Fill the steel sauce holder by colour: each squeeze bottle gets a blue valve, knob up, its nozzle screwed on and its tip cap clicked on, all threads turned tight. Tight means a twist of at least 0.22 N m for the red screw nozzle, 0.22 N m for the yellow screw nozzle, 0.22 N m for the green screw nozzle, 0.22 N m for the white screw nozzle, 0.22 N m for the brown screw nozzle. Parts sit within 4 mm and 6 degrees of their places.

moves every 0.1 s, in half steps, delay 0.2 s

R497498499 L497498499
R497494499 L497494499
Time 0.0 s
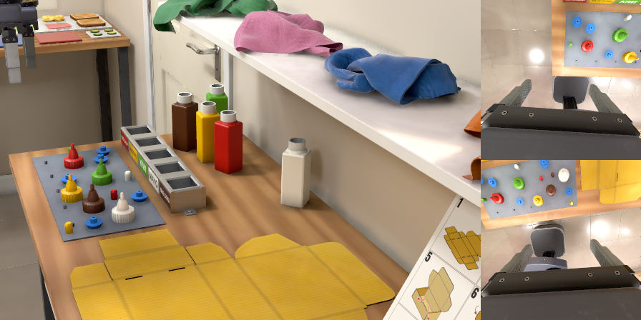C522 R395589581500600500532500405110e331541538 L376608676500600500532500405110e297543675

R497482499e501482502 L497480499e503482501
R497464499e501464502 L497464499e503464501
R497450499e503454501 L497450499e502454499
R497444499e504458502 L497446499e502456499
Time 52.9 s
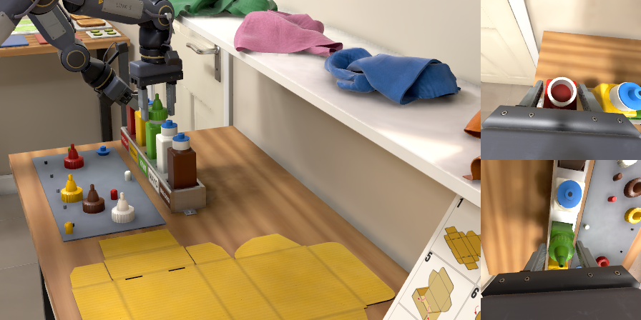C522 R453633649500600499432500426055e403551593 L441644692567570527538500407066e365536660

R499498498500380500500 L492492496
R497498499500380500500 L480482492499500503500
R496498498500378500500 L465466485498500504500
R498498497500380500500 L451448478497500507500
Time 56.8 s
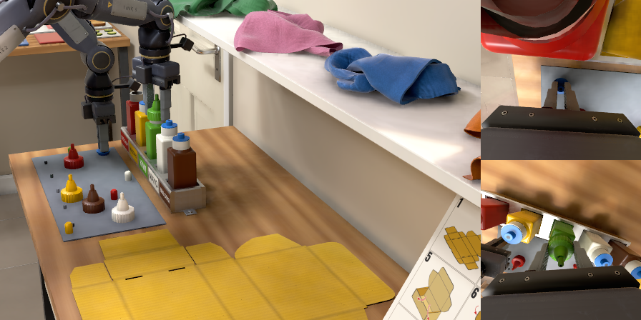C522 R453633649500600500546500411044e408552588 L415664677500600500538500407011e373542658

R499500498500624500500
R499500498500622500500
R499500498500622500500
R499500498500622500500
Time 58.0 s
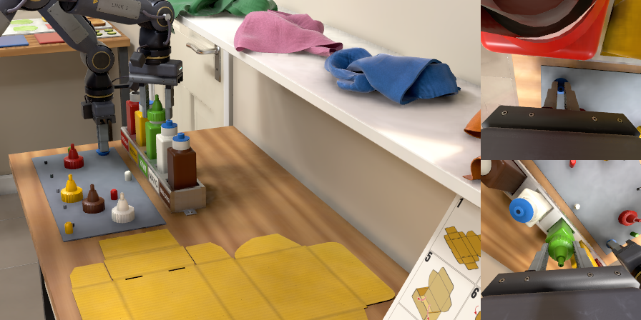C522 R453633649500600500409500541056e397551599 L415664677500600500538500407011e373542658

hold
R498498497500500500500
hold
R499498498
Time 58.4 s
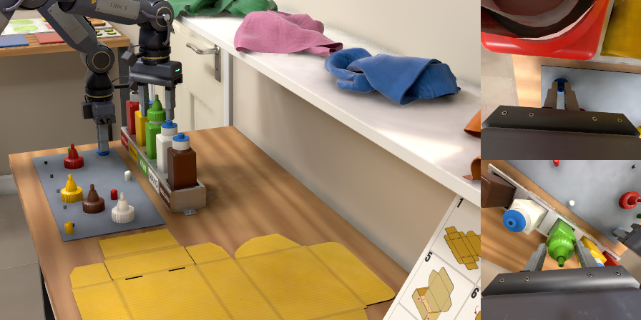C522 R453633650500600500412500547056e397551599 L415664677500600500538500407011e373542658

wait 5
R498498497
hold
hold
hold
R498498497500476500500
R498498497500446500500
R499498498500416500500
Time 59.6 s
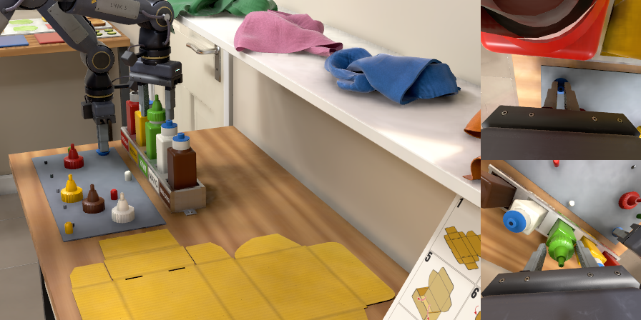C522 R452633649500600500411500545056e397551599 L415664677500600500538500407011e373542658

R501500497500392500500
R501498497500380500500
R499498498501380502500e528504476
R497498499501378502500
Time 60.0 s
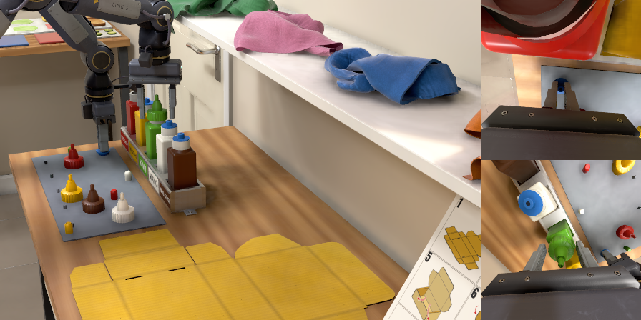C522 R453633649500600499404500470056e400551596 L415664677500600500538500407011e373542658

R499498498500380500500
R498498497500380500500
R498498497500380500500
R499498498500378500500
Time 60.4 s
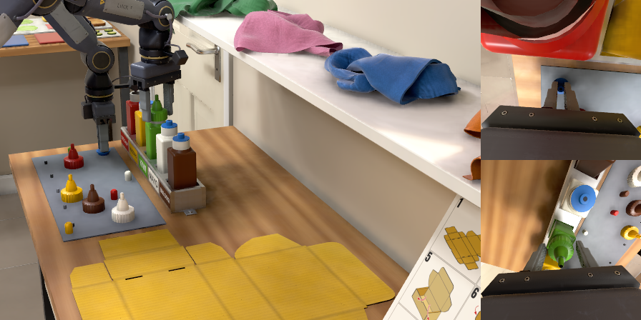C522 R453633649500600500452500412056e405551591 L415664677500600500538500407011e373542658

R497498499500378500500
R499498498500380500500
R498498497500378500500
R498498497500380500500
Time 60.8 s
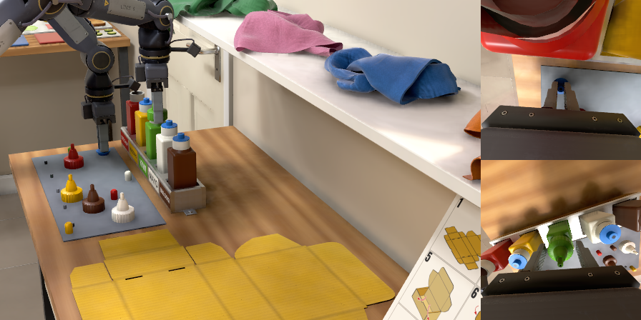C522 R452633649500600500548500412056e409552588 L415664677500600500538500407011e373542658

R497498499500378500500
R499500498500378500500
R499500498500378500500
R499498498500378500500
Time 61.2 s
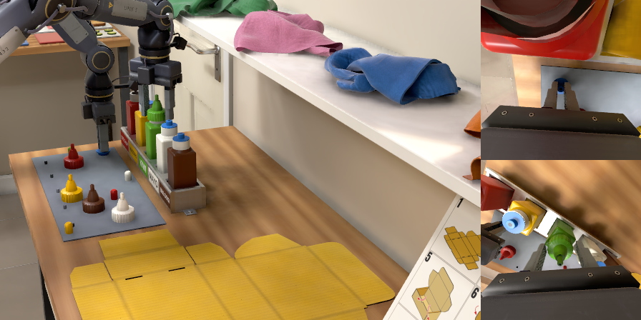C522 R452633649500600500596500471056e412554585 L415664677500600500538500407011e373542658

R499498498500380500500
R499498498500378500500
R497500499500378500500
R496500498500378500500
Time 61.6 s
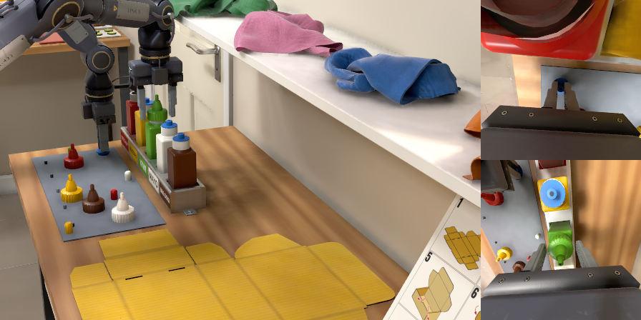C522 R453633649500600500584500555056e415556582 L415664677500600500538500407011e373542658

R496498498500382500483e518520490
R499498498500402500500
R499498498500430500500
R499498498500462500500
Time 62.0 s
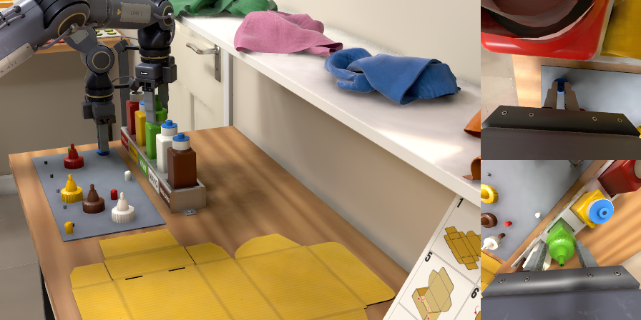C522 R452633649500600500513500599056e419560580 L415664677500600500538500407011e373542658

hold
hold
R499498498502504499500
R499498498502524499494
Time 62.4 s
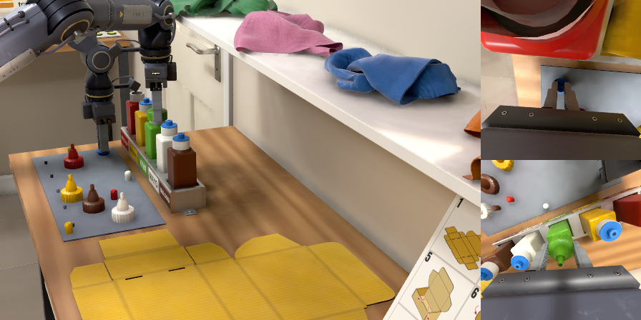C522 R453633649500600499489501599044e419560580 L415664677500600500538500407011e372542658

R499500498500552500500
R497500499500584500500
R497500499502606499500
R497500499502620499500
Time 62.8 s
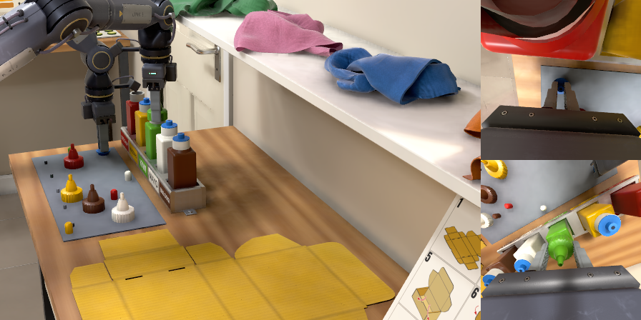C522 R453633649500600499514501599043e418559581 L415664677500600500538500407011e373542658

R499500498500620500500
R499500498500624500500
R499500498501622497500
R499500498499622498500
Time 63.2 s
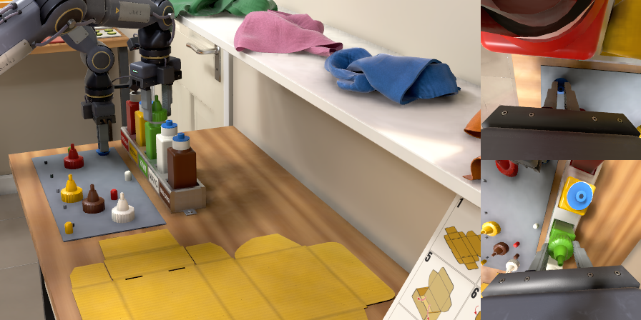C522 R453633649499600500589501545043e415556583 L415664677500600500538500407011e373542658

R499500498499620498500
R499500498499620498500e489496512
R499500498499622498500
R499500498499624498500
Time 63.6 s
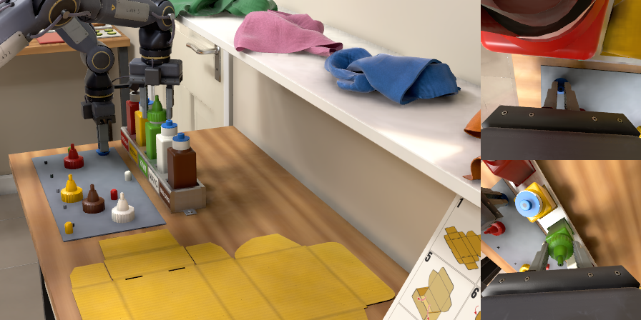C522 R452633649499600500595501470043e411554585 L415664677500600500538500407011e373542658

R499500498499624498500
R501500497499622498500
R501500497499622498500
R499500496499622498500
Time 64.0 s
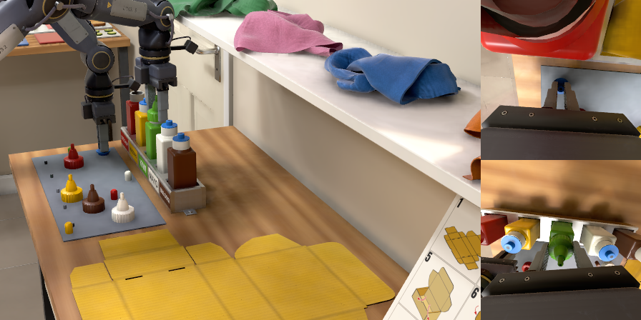C522 R452633649499600500526501403043e408552588 L415664677500600500538500407011e373542658

R498500497497620499500
R498500497497620499500
R498500497497622499500
R498500497499622498500
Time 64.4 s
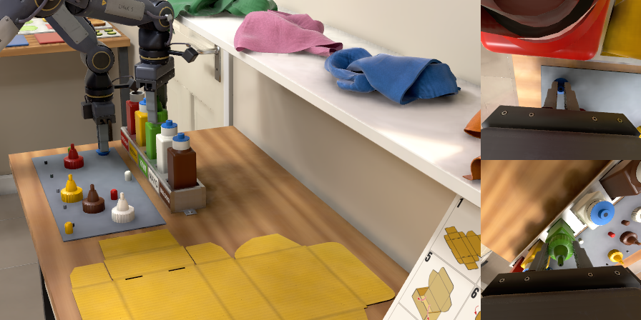C522 R452633649500600500451500413043e404551592 L415664677500600500538500407011e373542658

R498500497500620500500
R498500497500620500500
R498500497498618501512
R498500497498598501500
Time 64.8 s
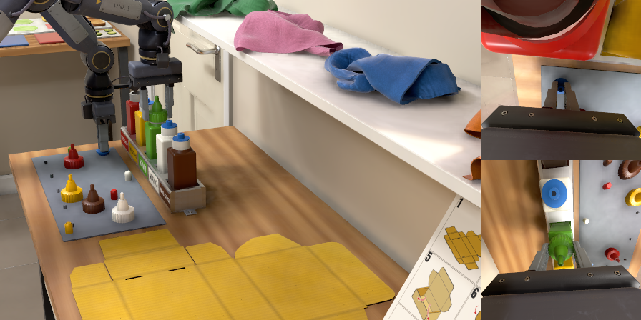C522 R452633649500600500400500494043e399550596 L415664677500600500538500407011e373542658

R499500498500570500500
R499500498500538500500
hold
hold
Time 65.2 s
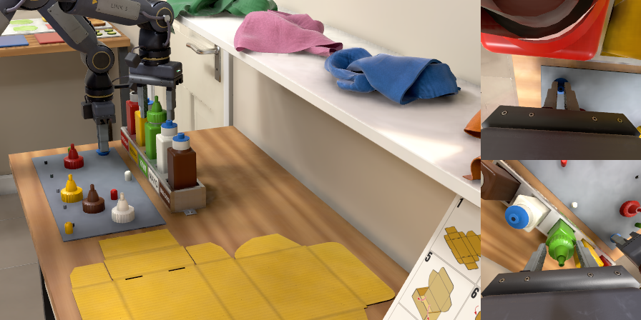C522 R453634649500600500410500545055e397551599 L415664677500600500538500407011e373542658

hold
hold
hold
R499498498500476500500
R499498498500446500500
